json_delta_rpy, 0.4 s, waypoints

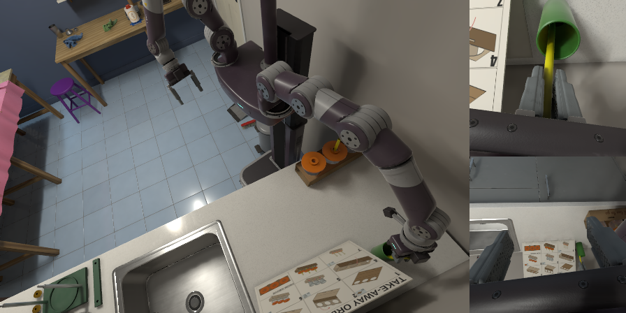R 287 -116 347, -5 53 -85, -100 -8 1, 94. L 56 792 176, 8 24 -97, -92 40 2, 15. Base. Camera 405 651 998, -14 -50 -85, -83 53 -18

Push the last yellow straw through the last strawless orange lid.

{"right": {"position": {"x": 0.1, "y": -0.4, "z": -0.1}, "rotation": {"roll": 0.1, "pitch": 0.0, "yaw": 0.0}}, "left": {"position": {"x": 4.7, "y": 0.7, "z": 91.4}, "grip": 0.14}, "base": {"forward": -0.1, "left": 0.2, "turn_left": 0.0}}
